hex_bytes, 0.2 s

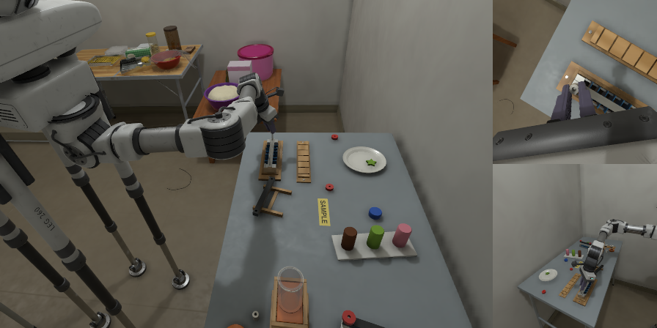R 41 639 942, 29 94 20, 58 -1 -82, 13. Base. Camera 736, -6 65 76, 100 9 0

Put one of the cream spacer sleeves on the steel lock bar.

7F680081A800800800FFA800800800
